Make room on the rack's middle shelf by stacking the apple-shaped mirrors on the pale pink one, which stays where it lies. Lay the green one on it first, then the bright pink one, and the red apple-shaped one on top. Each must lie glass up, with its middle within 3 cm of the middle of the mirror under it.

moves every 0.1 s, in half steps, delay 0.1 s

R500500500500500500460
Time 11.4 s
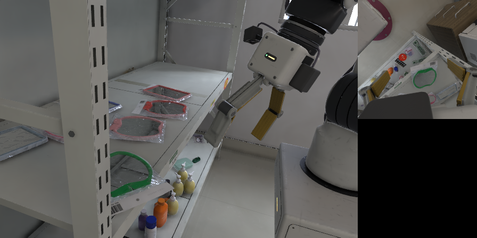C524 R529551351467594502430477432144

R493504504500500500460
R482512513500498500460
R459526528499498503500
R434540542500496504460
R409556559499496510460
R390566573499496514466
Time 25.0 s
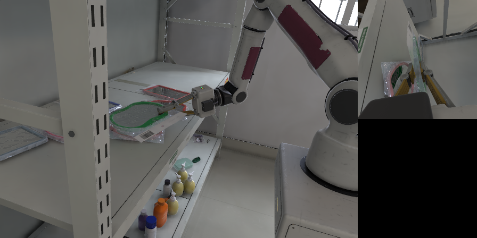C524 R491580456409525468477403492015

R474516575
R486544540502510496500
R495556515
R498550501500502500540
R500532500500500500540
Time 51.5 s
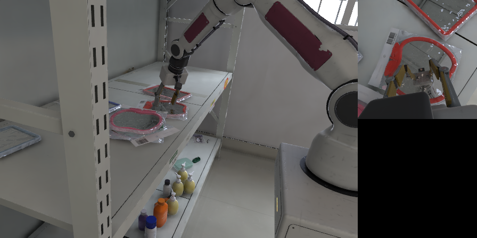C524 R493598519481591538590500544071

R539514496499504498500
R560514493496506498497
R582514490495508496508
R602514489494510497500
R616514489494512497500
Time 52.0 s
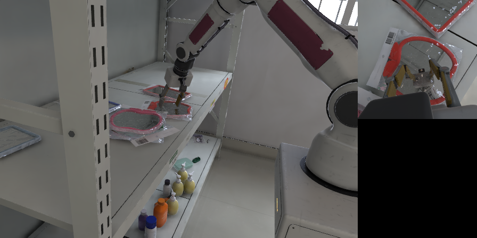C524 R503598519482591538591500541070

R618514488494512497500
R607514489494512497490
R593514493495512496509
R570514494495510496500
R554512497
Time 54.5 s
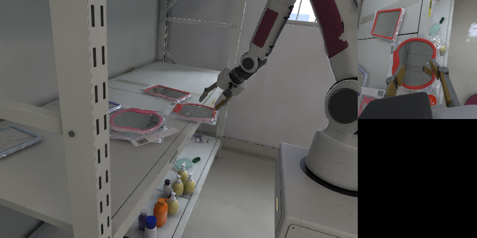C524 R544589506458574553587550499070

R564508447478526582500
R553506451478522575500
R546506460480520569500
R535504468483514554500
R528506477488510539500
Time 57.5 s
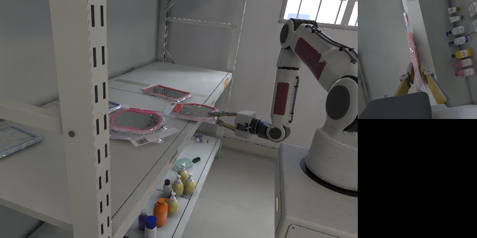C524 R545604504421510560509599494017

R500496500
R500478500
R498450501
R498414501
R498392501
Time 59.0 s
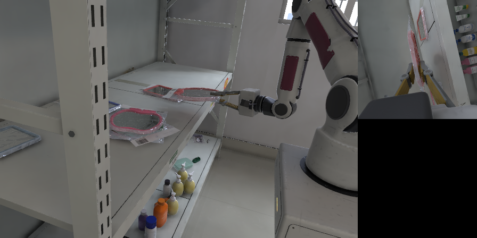C524 R542581503419513558511599492015

R419474443496472493500
R389470423495464491500
R369464409495458491500
R359462399495456491500
R357460393497454490500
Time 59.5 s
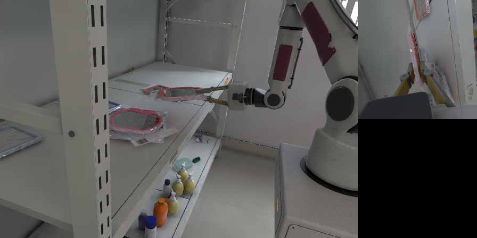C524 R522575489410520538518598492015

R358462390497454490500
R362462393498456489500
R374470402499460491500
R392482417500466493500
R427520445
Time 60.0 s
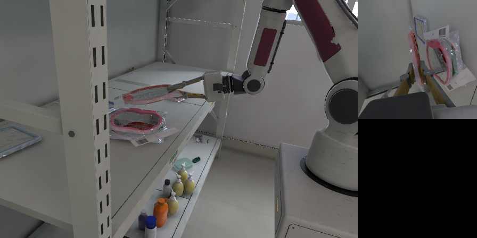C524 R496569469404527511527596497015

R460558470499488498500
R487572489
R499562498498498501540
R501536502500500500540
R501516502500500500540
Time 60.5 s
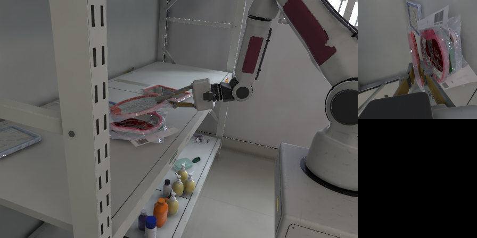C524 R491579465404528506528596498015

R500504500500502500540
R500500500500500500538
hold
R500500500500500500500
hold
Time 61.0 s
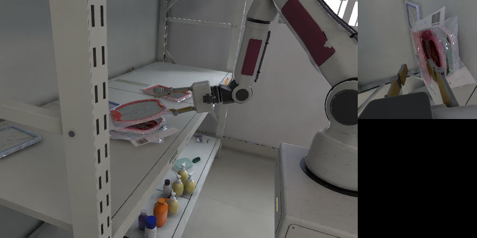C524 R491580466404528506528596499062

R500502500500500496500
R495508499498500480500
R490514499498500460500
R488518500496500440500
R488520500497500430500
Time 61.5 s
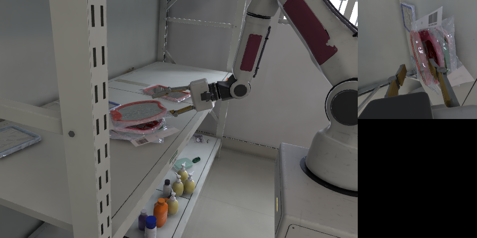C524 R490582465410543505542591497063

R496516500498500432500
R501514502498500437500
R509510504499502445500
R521510504499502454500
R534508503499502466500
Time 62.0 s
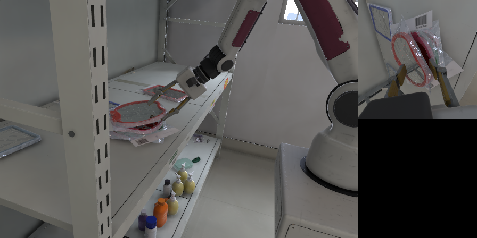C524 R490585465436577503577564495063

R550506499500502479500
R559502498
R565492497
R558484497
R539486496
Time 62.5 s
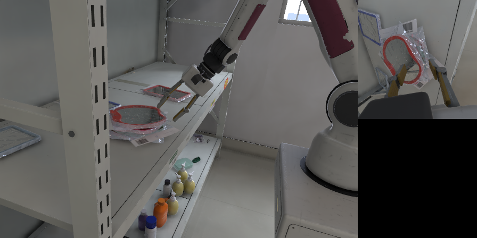C524 R502584465441581504581559495063

hold
R506498499
hold
hold
R500490500500500500540
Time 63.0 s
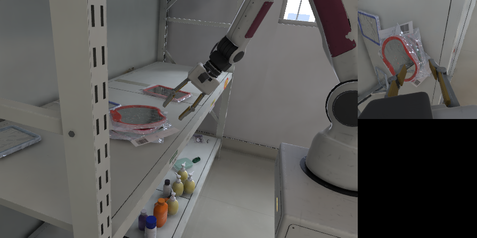C524 R503583465441581504581559495063

R500476500501500502540
R502452499502500503540
R503430501500500504540
R500406500501500506540
R498388501500500507540
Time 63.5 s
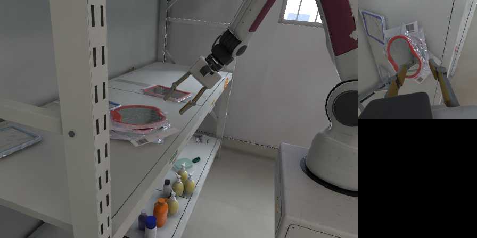C524 R504574465440580504579561495063

R496386500500498507540
R497398499500498507540
R499422498499498505540
R500446500500500504540
R500468500499500503540
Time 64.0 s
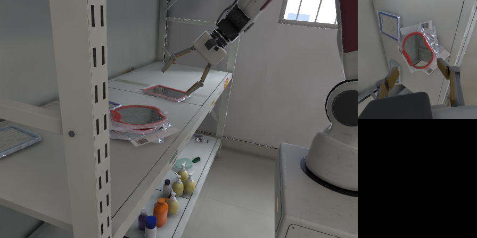C524 R503555465436577504577564495103

R500486500500500500540
R500496500500500500534
hold
hold
hold
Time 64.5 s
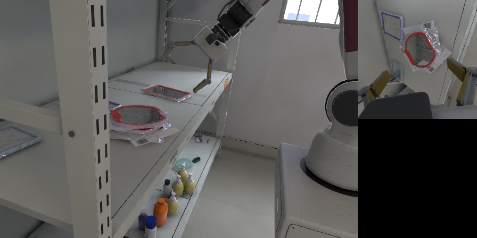C524 R503553465436577504577564495144

R500500500
hold
hold
hold
hold
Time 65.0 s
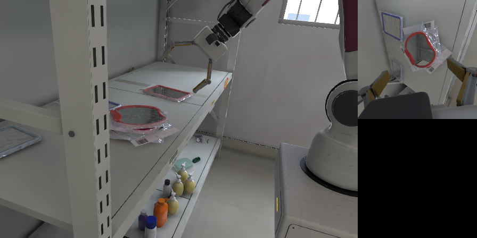C524 R503553465436577504577564495144

hold
hold
hold
hold
hold
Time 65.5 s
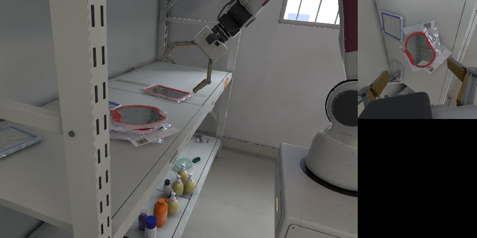C524 R503553465436577504577564495144

done
